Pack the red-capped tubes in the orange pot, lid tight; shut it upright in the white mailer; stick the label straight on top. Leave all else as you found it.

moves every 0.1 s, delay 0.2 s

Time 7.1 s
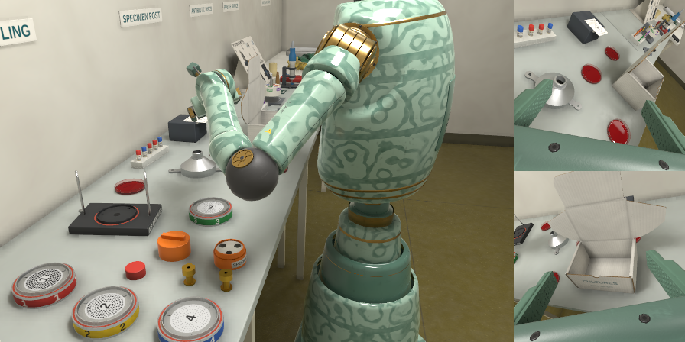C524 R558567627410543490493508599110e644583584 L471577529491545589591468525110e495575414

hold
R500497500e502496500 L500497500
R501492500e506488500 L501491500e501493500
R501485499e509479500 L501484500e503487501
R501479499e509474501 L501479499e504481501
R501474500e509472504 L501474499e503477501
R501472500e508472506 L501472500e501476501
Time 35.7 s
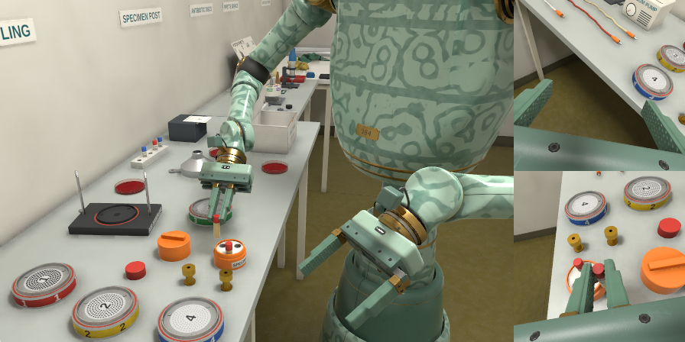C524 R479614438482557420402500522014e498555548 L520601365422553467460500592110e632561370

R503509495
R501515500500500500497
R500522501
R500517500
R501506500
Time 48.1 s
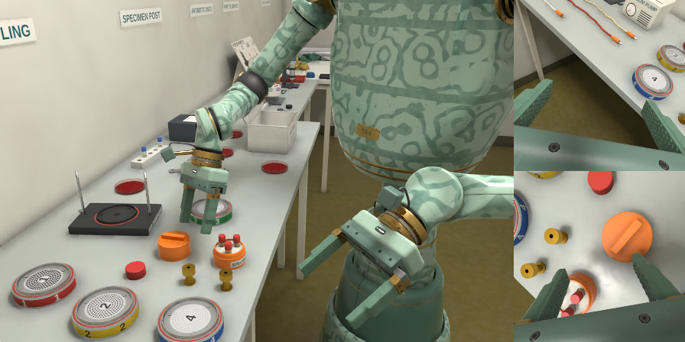C524 R463618440484596477448512584078e494561522 L520601365422553467460500592110e632561370

R480501504515519486500
R492499502507509493500
hold
R500500502
hold
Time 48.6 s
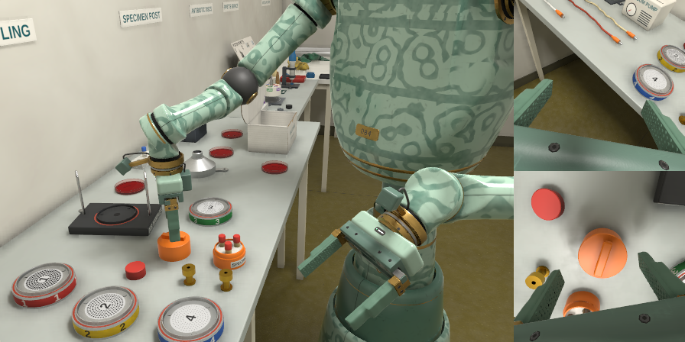C524 R455618442501600500474500597092e489555505 L519601364422553467460500592110e632561370

Re498497501
Re490490504
R500499499e484484506
Re482481505
Re483480504
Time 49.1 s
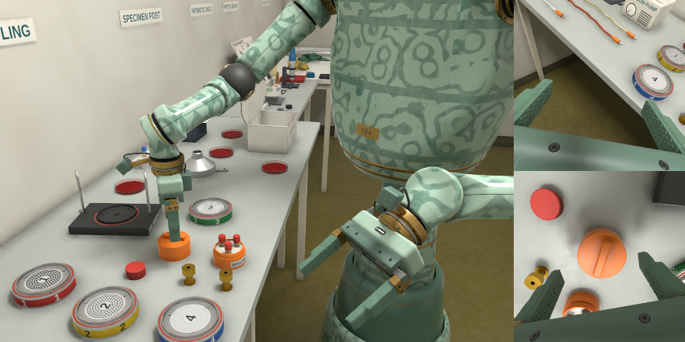C524 R455619442500600500474500597092e485552506 L520601365422553467460500592110e632561370

R500498500e484479503
Re486479501
R500499500e487479499
Re488479497
Re492484498
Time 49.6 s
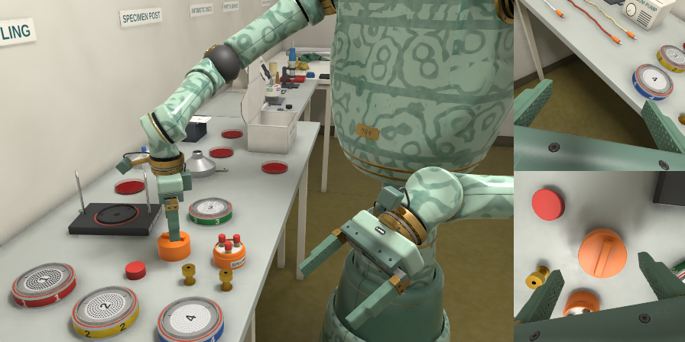C524 R455618442500600500474500597092e478543507 L520601365422553467460500592110e632561370

hold
hold
R500499500
hold
hold
R500506501
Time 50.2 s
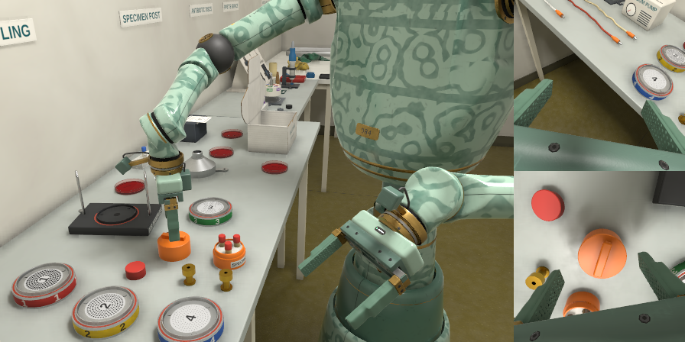C524 R454618442501600500474500597092e475536506 L520601365422553467460500592110e632561370

R500516503500500501500
R500523503
R500526502
R500520501
R500512501500500500466
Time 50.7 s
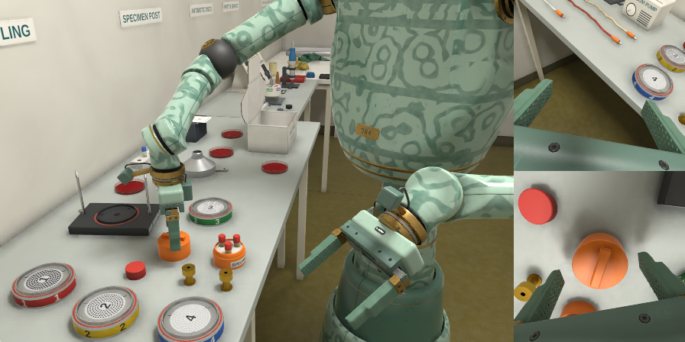C524 R454626443500600500474500597092e476539505 L520601365422553467460500592110e632561370

R499505501
hold
R501500500
hold
hold
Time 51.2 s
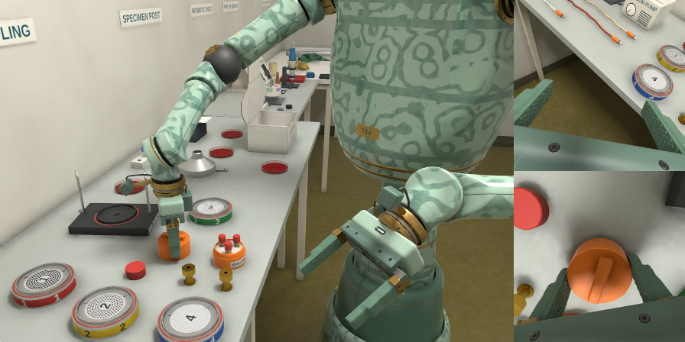C524 R454631443500600500474500597068e479542502 L520601365422553467460500592110e632561370

hold
R500498500
R500495500
R501482500
R504467499
R509466497500489500500
R516477495500475500500
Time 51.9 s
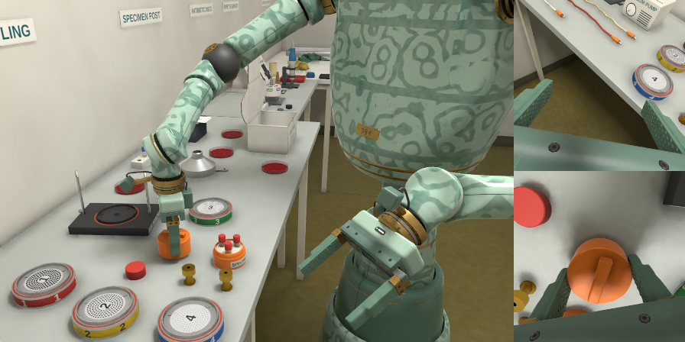C524 R455625443500600500474500597068e476539506 L519601365422553467460500592110e632561370

R521487494500466500500e496493502
R524493493501463500500
R525494492501463500500
R526494492500463500500
R525494492500463500500
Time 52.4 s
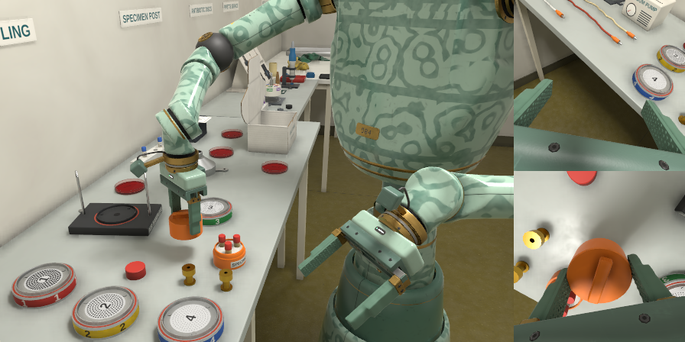C524 R463616440500600500434500575068e474536507 L520601365422553467460500592110e632560370

R525494492500464500500
R525494492500464500500
R525494492500463500500
R522499493501467500500
R518506494501474500500
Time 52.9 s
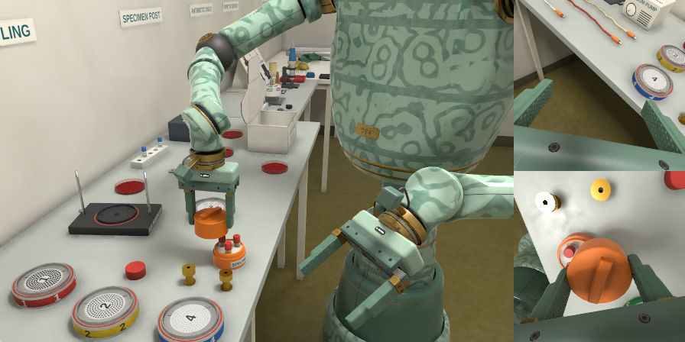C524 R477613436500600500401500514068e475536505 L520601365422553467460500592110e632560370

R512507497500484500500
hold
hold
hold
R499504502500500500500
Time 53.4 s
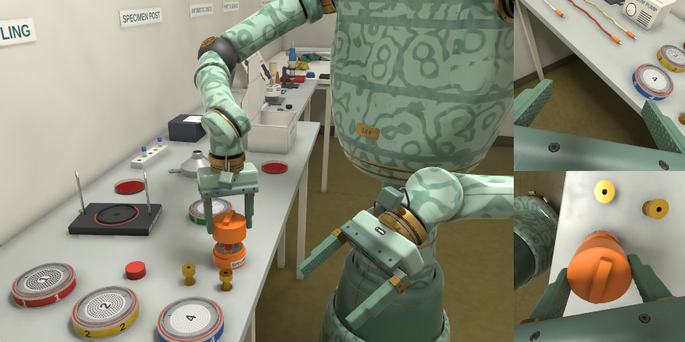C524 R485614433500600500403500474068e476538502 L520601365422553467460500592110e632560370

R498509504
R499512503
R499513501
R500513500
R500512500
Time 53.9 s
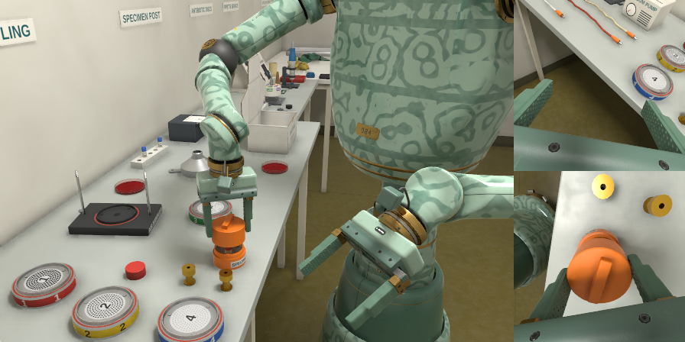C524 R484619435500600500403500474068e478540503 L520601365422553467460500592110e632560370

R500507501
R500502501
hold
R500501500500500501500
hold
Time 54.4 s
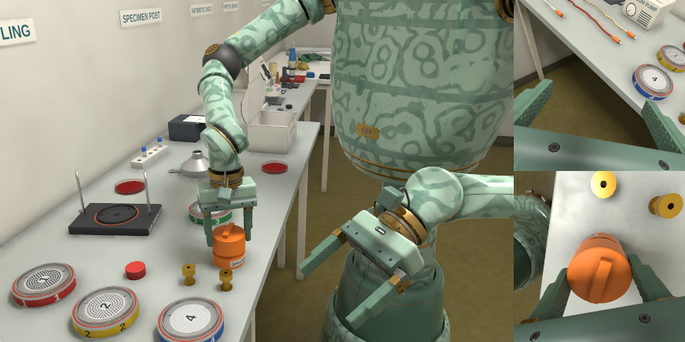C524 R484622435501600500403501474068e479542502 L520601365422553467460500592110e632560370

hold
hold
hold
hold
R500501500500505501500
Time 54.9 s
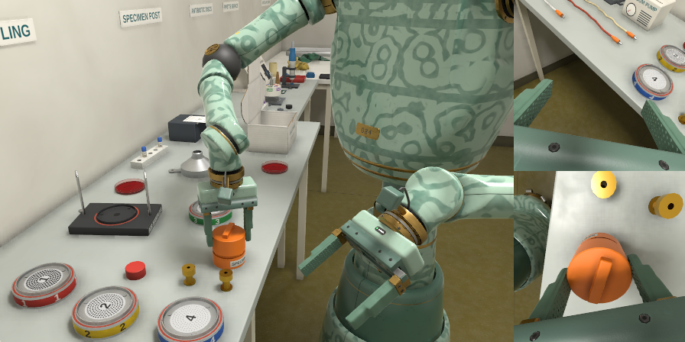C524 R484622435500600500403500474068e479542502 L520601365422553467460500592110e632560370

R500502500500525500500
R500503500499546500500
R500504501499554500500
R500504501500556500500
R500503501500556500500
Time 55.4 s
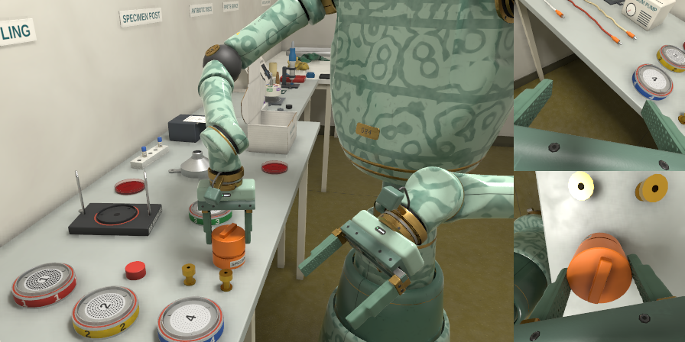C524 R484622434500600500402500519068e479543503 L520601365422553467460500592110e632560370

R501503501500556500500
R501504501500556499500
R501504500500556499500
R501504500500556500500
R501504500499556499500
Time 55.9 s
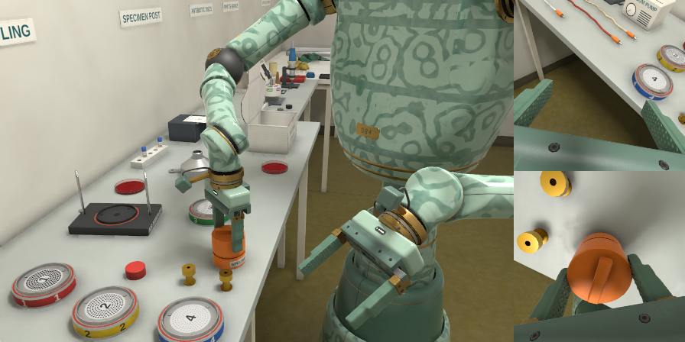C524 R484623435500600500468500595068e480545503 L520601365422553467460500592110e632560370

R501504500499556499500
R501503500499555499500
R501503500499556499500
R501504500499556498500
R501504500498556499500
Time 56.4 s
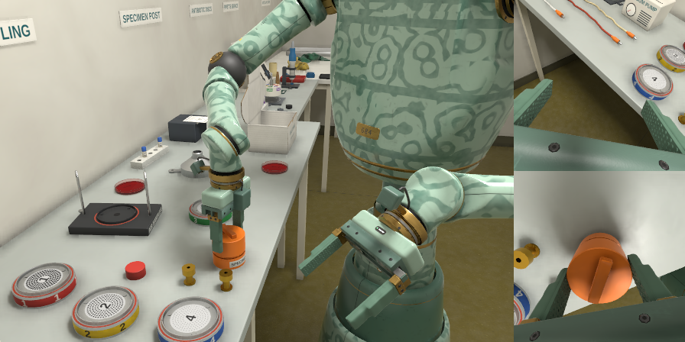C524 R484623435499600500565500576068e482547504 L520601365422553467460500592110e632560370

R501504500499556499500
R501504500499556499500
R501504501499556499500
R501504501499556499500
R501503501499556499500
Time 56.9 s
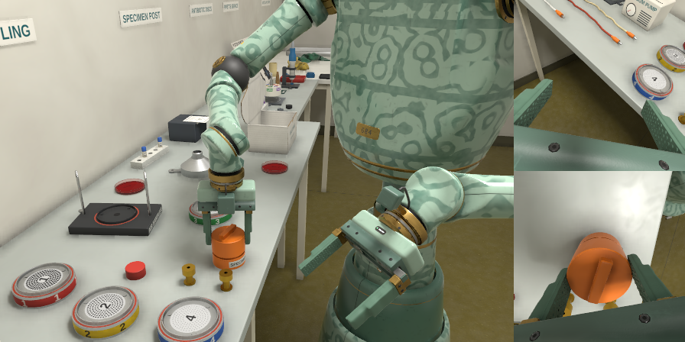C524 R484623434499600500598501482068e484550504 L520601365422553467460500592110e632560370

R501504501499556499500
R501504501499555499500
R501504501498556499500
R501504501498556499500
R501505501499556499500
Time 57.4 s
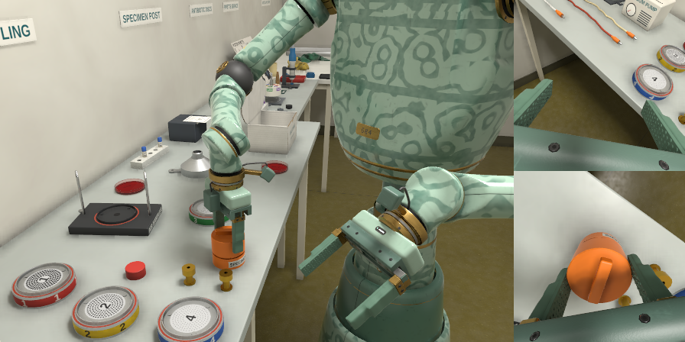C524 R484623434499600501534501406068e486553505 L520601365422553467460500592110e632560370

R501505501499551499500
R501504501499530499500
R501504501499510499512
R501504501499502500500
hold
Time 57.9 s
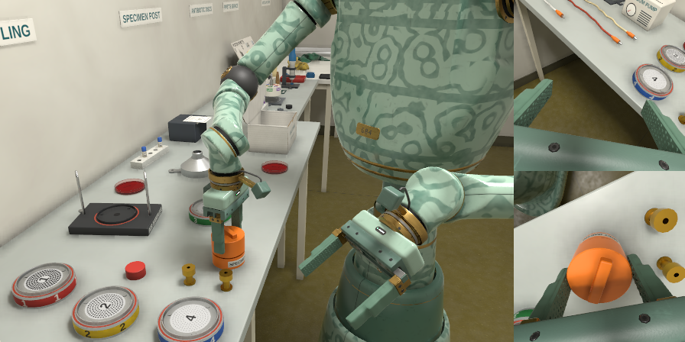C524 R484623434500600501458501409068e488555505 L520601365422553467460500592110e632560370

R500498500
R500496500500495500500
R500496500500475500500
R500497500500455500500
R500498500500446501500
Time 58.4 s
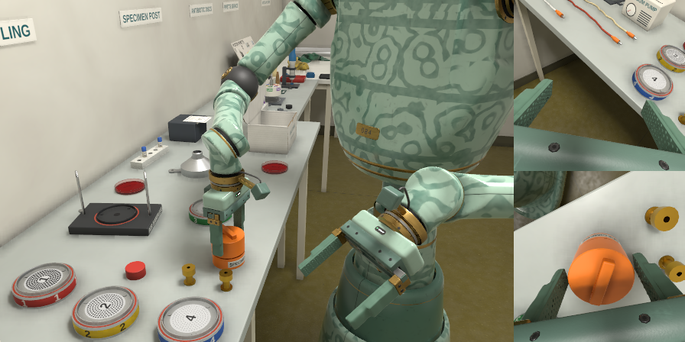C524 R484623435500600500464500407080e488554505 L520601365422553467460500592110e632560370

R500499500500444501500
R501500500500445500500
R500500500501445500500
R500500500501445501500
R500499500500445501500
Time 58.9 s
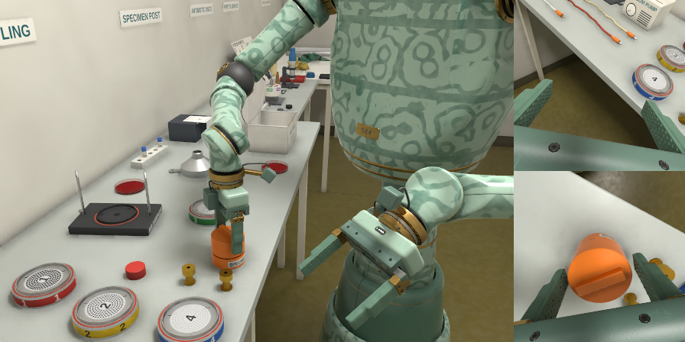C524 R484623435500600500560500420080e486552505 L520601365422553467460500592110e632560370

R500499500500445501500
R500500501500445501500
R500500500501445500500
R500499500501445501500
R500499500500445501500
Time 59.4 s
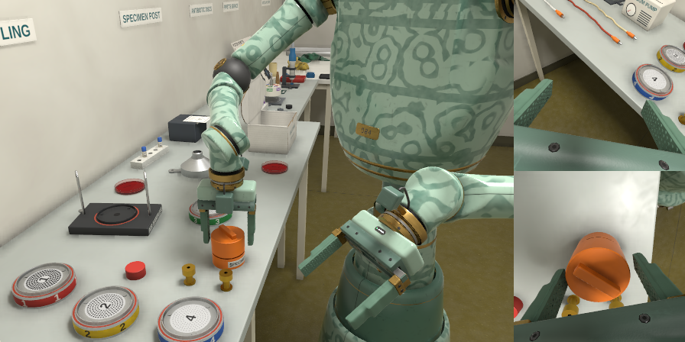C524 R484623435500600500600500501080e484550505 L520601365422553467460500592110e632560370

R501500501500445501500
R500500500500445501500
R500499500500445501500
R500500500501445500500
R501500500501445500500
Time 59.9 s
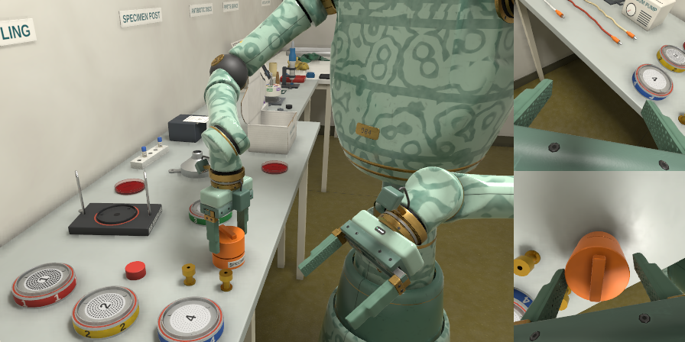C524 R484623435500600500550500587080e482548504 L520601365422553467460500592110e632560370

R501499500500445501500
R500499500500444501500
R500500500500444501500
R500500500500445501500
R500499500500445501500
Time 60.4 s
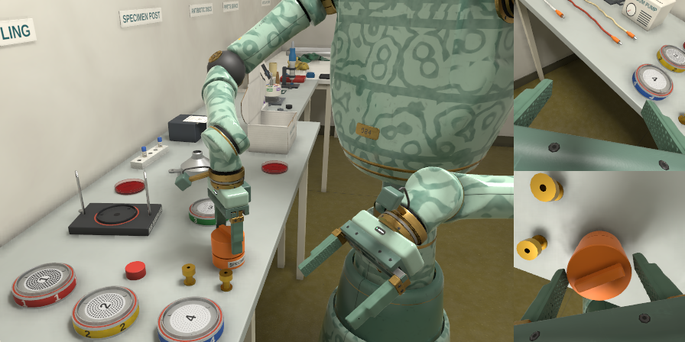C524 R484623435500600500441500581080e481545503 L520601365422553467460500592110e632560370

R500499500500450500478
R500500500500470500500
hold
R501501500
R500502500
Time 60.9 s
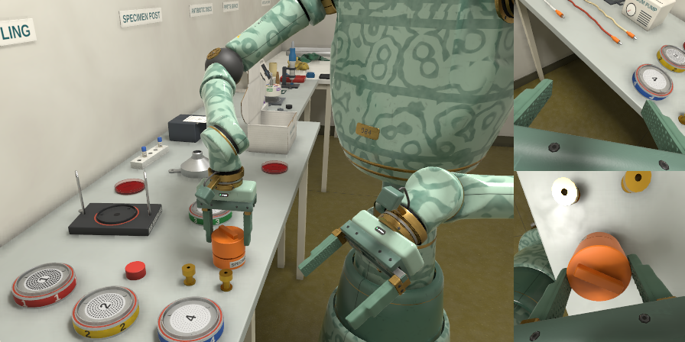C524 R484623435500600500401500515068e480544503 L520601365422553467460500592110e632560370

R500504500
hold
hold
R500504501500506500500
R500504501500526500500
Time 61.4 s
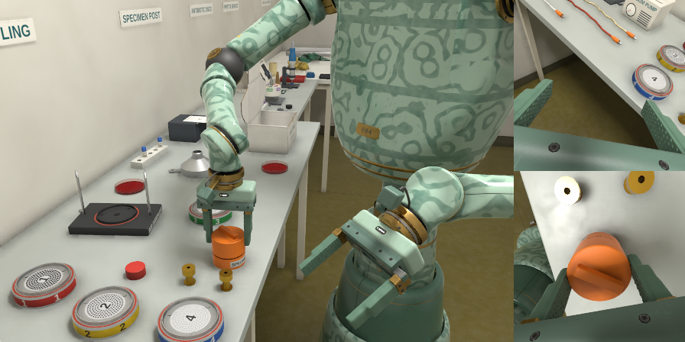C524 R484623435500600500401500515068e480544503 L520601365422553467460500592110e632560370

R500504501500546499500
R500504501500554499500
R500504501500555499500
R500504501499556499500
R501504501499557499500
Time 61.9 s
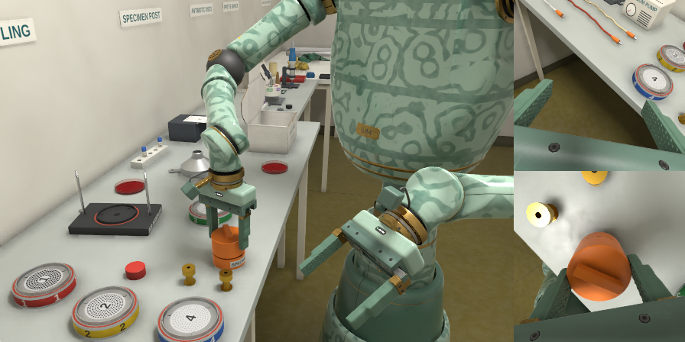C524 R484623434500600500425500566068e481545503 L520601365422553467460500592110e632560370

R501504501499556499500
R501505501499556498500
R501504501499556498500
R501504501499556499500
R501504501499556499500
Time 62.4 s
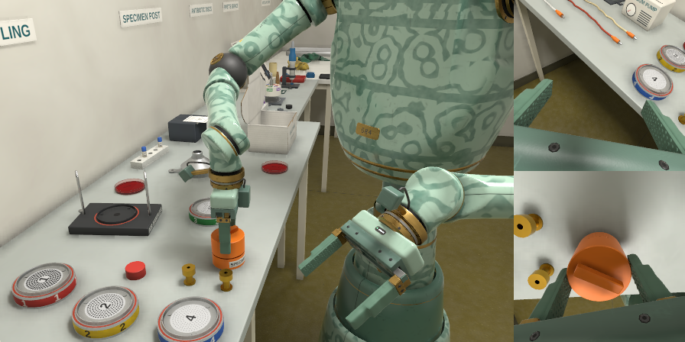C524 R484623434500600500529500596068e483548504 L520601365422553467460500592110e632560370

R501504501499556499500
R501505501499556499500
R501505502499557499500
R501504502498557499500
R501504502499556499500
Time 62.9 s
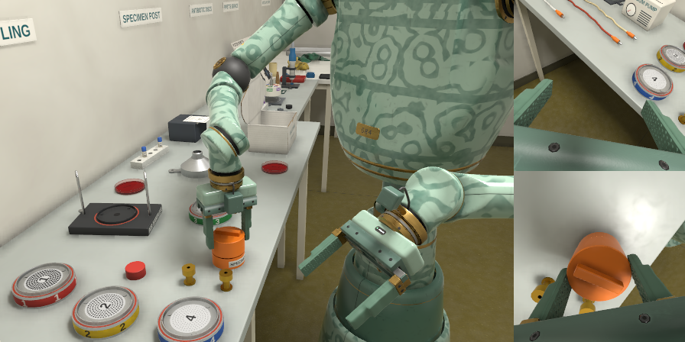C524 R484623434500600501597500524068e485550504 L520601365422553467460500592110e632560370

R501505501499556499500
R502505501499556499500
R502505501499556500500
R502505501499556500500
R501504501499557499500
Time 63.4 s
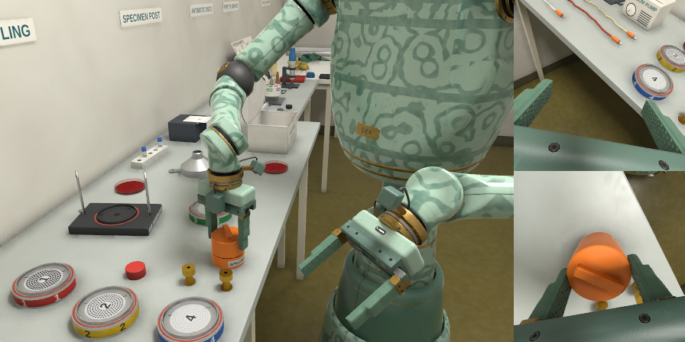C524 R484623434500600500569500428068e487553505 L520601365422553467460500592110e632560370

R501504501499556499500
R502504501499556500500
R502504501500551500500
R501504501500531500500
R501504501500511500500
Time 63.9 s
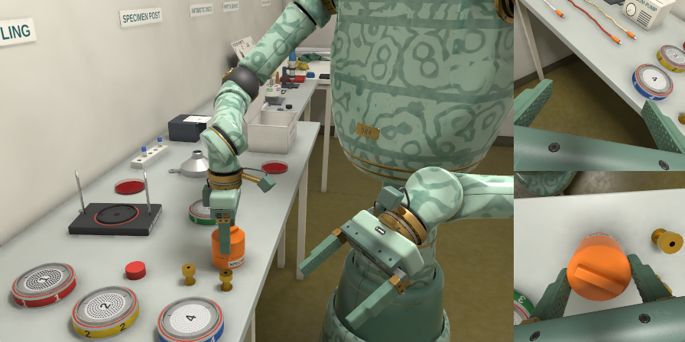C524 R484623434500600500473500404068e490557505 L520601365422553467460500592110e632560370

hold
hold
R502481501500484501500
R502460501500466501500
R499453500500458500500
